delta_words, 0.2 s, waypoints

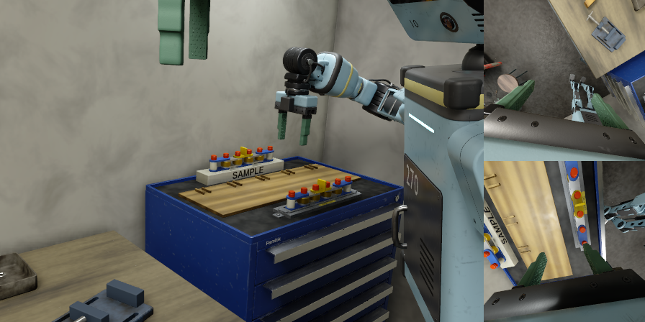R 153 270 1280, -2 100 -1, 67 1 -74, 70. L -55 19 497, 0 100 0, 11 0 99, 110. Base. Camera 1418, 1 26 97, 100 -6 0

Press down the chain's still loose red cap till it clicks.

done
